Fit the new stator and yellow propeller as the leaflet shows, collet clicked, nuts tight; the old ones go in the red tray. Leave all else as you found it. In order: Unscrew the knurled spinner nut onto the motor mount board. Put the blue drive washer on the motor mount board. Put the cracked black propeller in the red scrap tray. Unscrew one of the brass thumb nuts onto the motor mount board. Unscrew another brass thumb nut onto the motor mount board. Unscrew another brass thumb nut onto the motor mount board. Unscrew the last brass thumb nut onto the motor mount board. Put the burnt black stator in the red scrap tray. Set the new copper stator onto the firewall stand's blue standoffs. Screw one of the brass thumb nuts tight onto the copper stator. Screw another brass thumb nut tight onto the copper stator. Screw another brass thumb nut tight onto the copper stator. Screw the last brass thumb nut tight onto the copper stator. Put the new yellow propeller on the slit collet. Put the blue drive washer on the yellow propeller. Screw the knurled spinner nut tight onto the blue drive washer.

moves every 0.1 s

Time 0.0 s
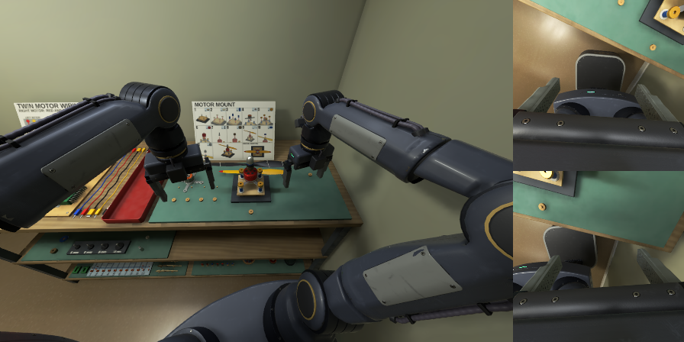C544 R536601345500600500594500534110e567538273 L455591325500600500594500534110e426537253 E480545

R500499499 L500499499
R500497499 L500497499
R500491499e500492500 L500492498e500492500
R499484498e500483499 L500484498e500483499
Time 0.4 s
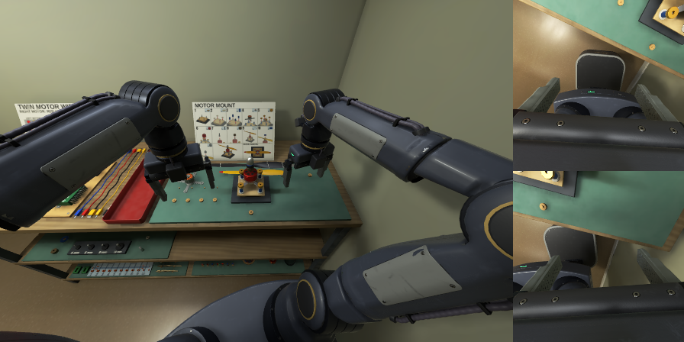C544 R536601345500600500594500534110e567539273 L455591325500600500594500534110e426538253 E480545

R500478498e500479499 L500478498e500479500
R500474499e500479500 L500473499e500479500
R500474499e500479500 L499474499e500479500
R500479498e500480500 L500479499e500480500
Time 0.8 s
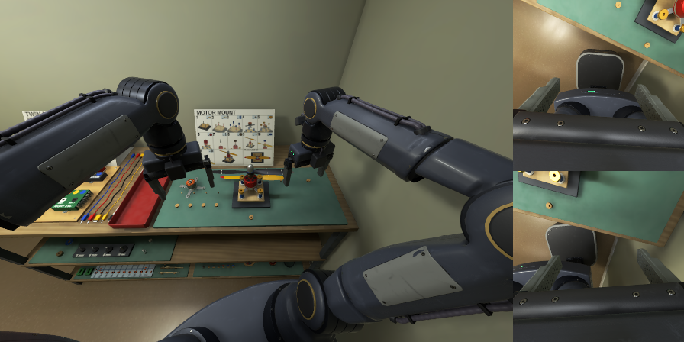C544 R536600345500600500594500534110e567539273 L455590325500600500594500534110e426538253 E480545

R500479499e500480500 L500480499e500480500
R500478499e500480500 L500479499e500480500
R500480498e500481500 L500480498e500480500
R500481498e500480500 L500480498e500480500
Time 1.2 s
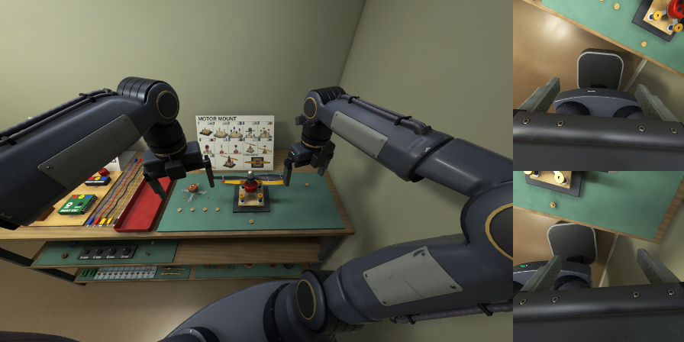C544 R536600345500600500594500534110e567539273 L455590325500600500594500534110e426538253 E480545

R500482499e500480500 L500482499e500480500
R500486499e500481501 L500487499e499481500
R499493499e500488500 L500493499e499488499
L499497498
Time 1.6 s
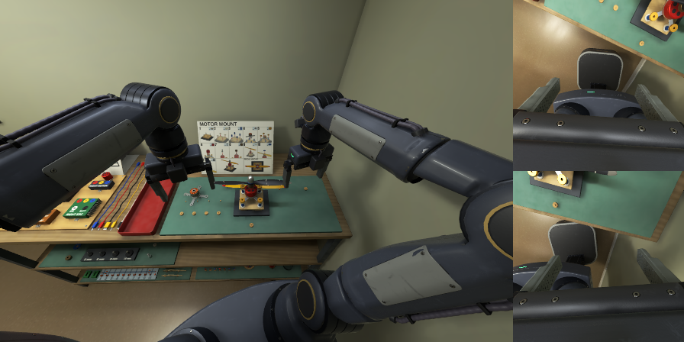C544 R536602345500600500594500534110e567538273 L455592325500600500594500534110e426537253 E480545

R500499498
hold
hold
hold
L500500499500501500500
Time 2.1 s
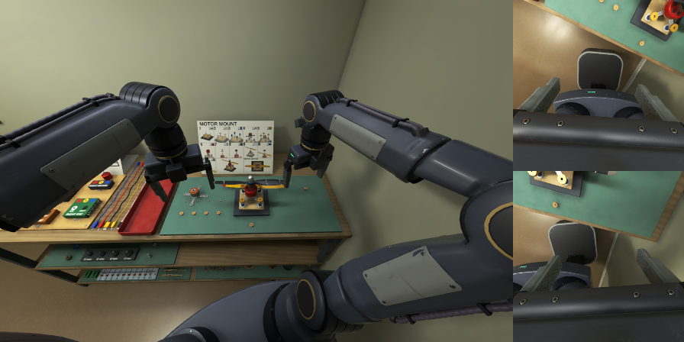C544 R536601345500600500594500534110e567538273 L455591325500600500594500533110e426537253 E480545

L497501501500503501500
L493504505500506501500
L490506508499510501500e495503510
L486509510499513502500e491505513
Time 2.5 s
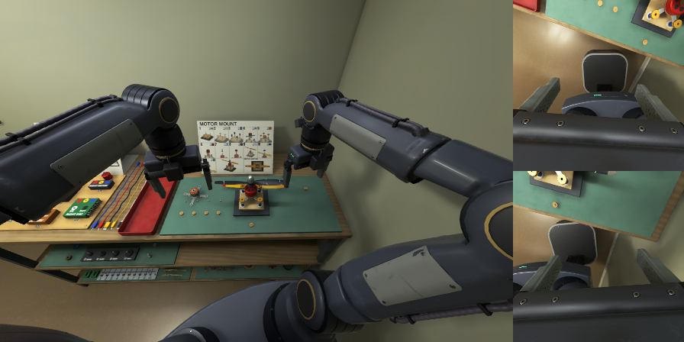C544 R536601345500600500594500534110e567538273 L452594329498600499598502522110e425537255 E480545

L481512513499516503500e489506515
L478513515498519502500e488508516
L474515516498521501500e485510518
L471516516498522501500e481512517
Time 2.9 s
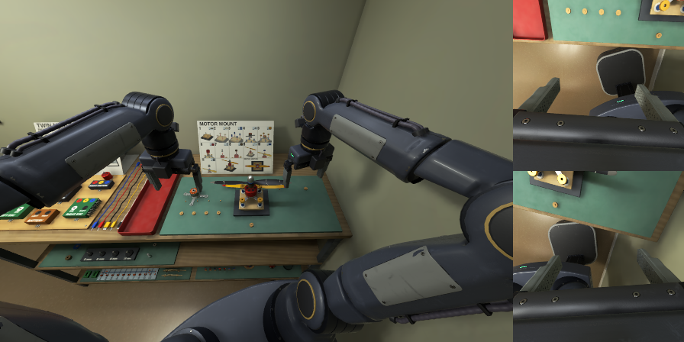C544 R536601345500600500594500534110e567538273 L441600336495600497600505492110e420541262 E480545

L469517515498523500500e478513516
L467517514499523499500e475515514
L465517513499523498500e473517512
L465516511500522498500e473518509
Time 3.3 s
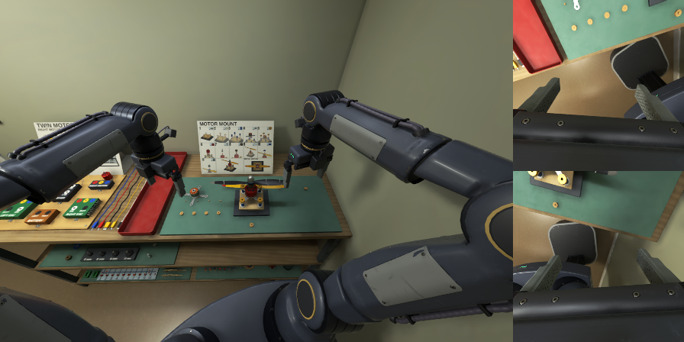C544 R536601345500600500594500534110e567538273 L427608342496600496591502458110e409548269 E480545

L465514510501521498500e474518506
L466513507501518498500e475517503
L469511504501515498500e477515501
L472509503502513498500e480514499
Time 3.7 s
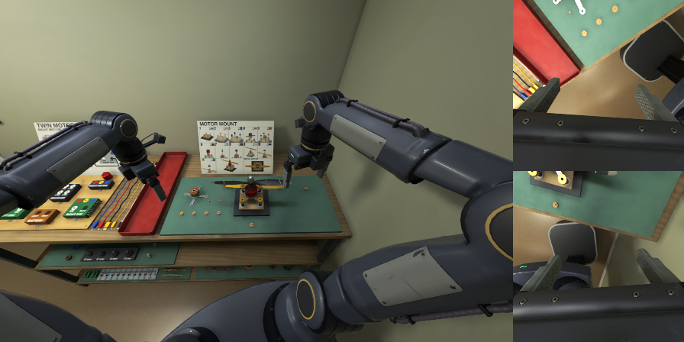C544 R536601345500600500594500534110e567538273 L412614346499600498576500435110e398555270 E480545

L477507502502511499500e484512498
L483505500501508499500e488509499
L491503499501504499500e493506500
L496501499
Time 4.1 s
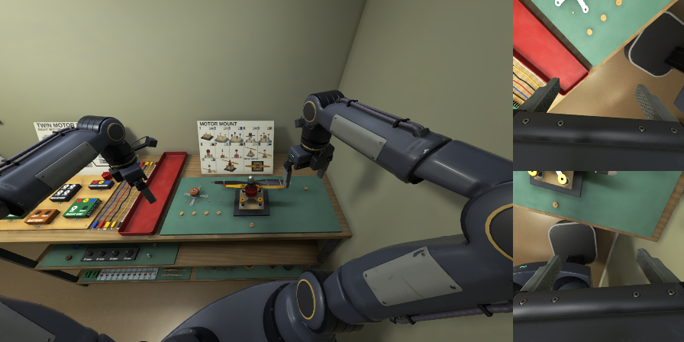C544 R536601345500600500594500534110e567538273 L406616346501600500569500428110e392559269 E480545

hold
L501498499500500501500
L501499499
R500500499500500500475
